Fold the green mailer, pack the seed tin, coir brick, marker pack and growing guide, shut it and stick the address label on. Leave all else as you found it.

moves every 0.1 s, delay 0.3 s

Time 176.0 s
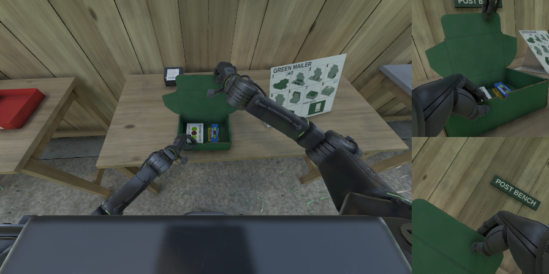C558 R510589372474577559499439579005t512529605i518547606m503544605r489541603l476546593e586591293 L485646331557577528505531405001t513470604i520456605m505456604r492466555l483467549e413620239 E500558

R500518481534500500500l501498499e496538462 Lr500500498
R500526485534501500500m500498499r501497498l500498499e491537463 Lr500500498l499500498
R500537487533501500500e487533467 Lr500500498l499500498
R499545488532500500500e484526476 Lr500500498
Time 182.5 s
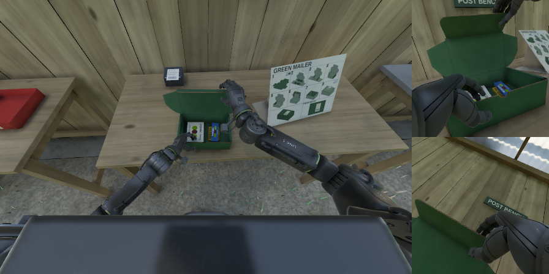C558 R516598359463552577495416554032t512517605i518562606m503561605r489561602l477560592e596602273 L485646331557577528504531405031t513483604i520438606m505439605r492466552l483467548e413619239 E500558

hold
Lr500500502
hold
Lr499500501
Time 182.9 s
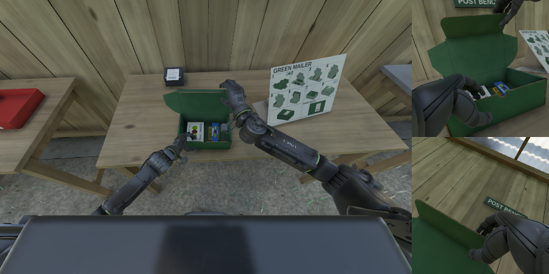C558 R516598359463552577495416554034t512516604i518563605m503562605r489563602l477564592e596602273 L485646331557577529505532405033t513484604i520438606m505438605r492466555l483468552e413620239 E500558

R499499498 Ll498501500
R499495489e505496498
R500491479e510495494 L501504499r500500501
R505490469e516494487 L501496498l499500499
R513492463e522493479 L501487497
R526498458e531488467 L501477497
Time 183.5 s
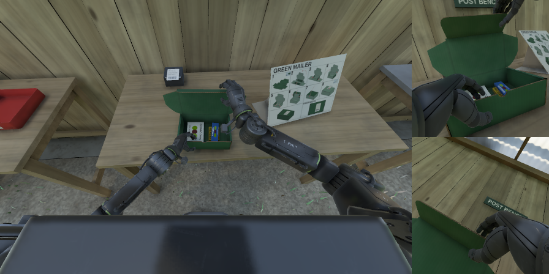C558 R516597359463552577495416554034t512516604i518563605m503562605r489563602l477564592e597601273 L485646331557577529505532405033t513484604i520438606m505438605r491466555l482468553e413620239 E500558

R536503458499499499500e539479461 L497470498500500498500l500500498
R537508472491496496500e540465473 L484470506499503496500r500500499l501500499
R531511491481492492500 L469473515499506493500l501499499
R526512507474489491500 L456475524499507489500
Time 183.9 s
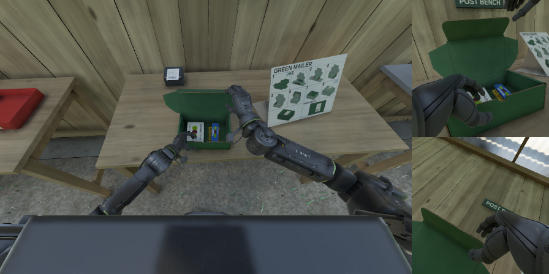C558 R521595346463552577495416554034t512516604i518563605m503562605r489563602l477564592e604599266 L486642330558576528506530405033t513484604i520438606m505438605r491466556l481468552e413619238 E500558

R523513513470488492500 L449477529499505486500
R523513513470488498500 L447476529500502482500
R524512512470490504500 L447476527502498479500
R526512512471492511500 L447476526503494476500
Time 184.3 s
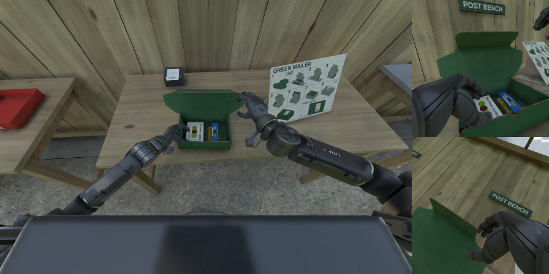C558 R529599342462566565485426566034t512516604i518563605m503562605r489563602l477564592e615586261 L478634334564573524503529404033t513484604i520438606m505438605r491466555l482467550e401612245 E500558

R526513512472495518500 L448477525504490473500
R527514513477502528500 L448478526505487470500
R527515513482508537500 L451479527505484467500
R526517512487513543500 L459483532505481463500
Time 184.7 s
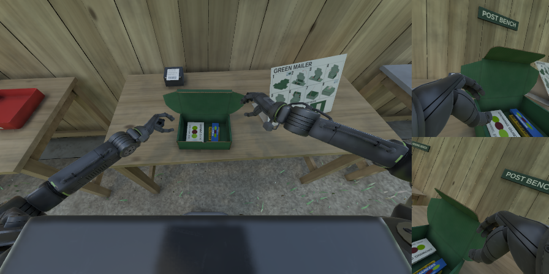C558 R538605346453583531476454586034t512516604i518563605m503562605r489563602l477565592e621572264 L460625344580554526511529405033t513484604i520437606m505438605r491466555l482467550e388597249 E500558

R525519510490514547500 L470487539504479460500
R524521511492513549500 L488494551501478457500
R523521514495513550500 L502500557498480457500
R518519521497518548500 L509502545497486468500
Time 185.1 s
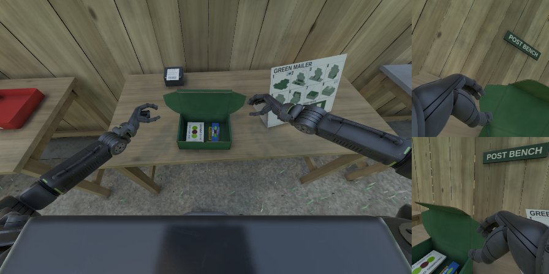C558 R545608349429567520495466594034t512516604i518563605m503562605r489563602l477565592e622569262 L447618352588526540533526409033t513484604i520437606m505438605r491466555l482467550e386595249 E500558

R511517529499524545500 L508502526498493481500
R502512540500531541500 L505501509
R494508547500533536500
R492506537499526526500
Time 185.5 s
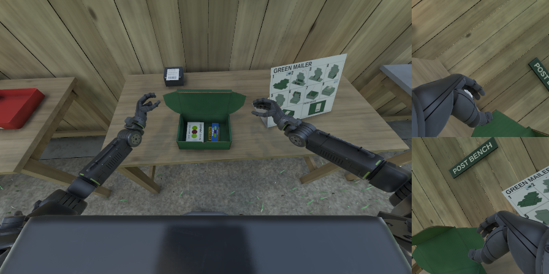C558 R551614355407517531528481594034t512516604i518563605m503562605r489563602l477565592e618583258 L444616371579485559560503420033t513484604i520437606m505438605r491466555l482467550e402609256 E500558

hold
R498502508
hold
hold
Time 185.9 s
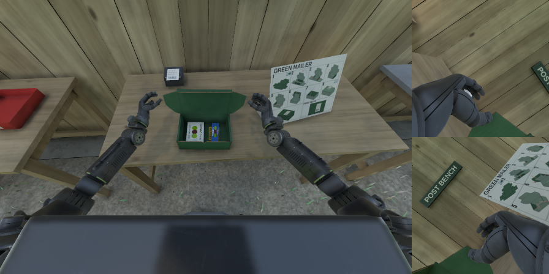C558 R551615369419486557558496581034t512516604i518563605m503562605r489563602l477565592e599607258 L445616372578482560561500421033t513484604i520437606m505438605r491466555l482467550e405611258 E500558

hold
hold
hold
R498498499
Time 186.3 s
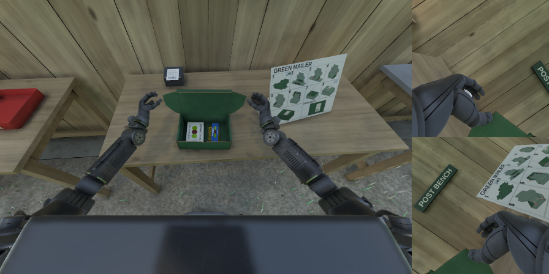C558 R551616371423483562563500578034t512516604i518563605m503562605r489563602l477565592e594611258 L445616372578482560561500421033t513484604i520437606m505438605r491466555l482467550e405611258 E500558

hold
hold
hold
hold
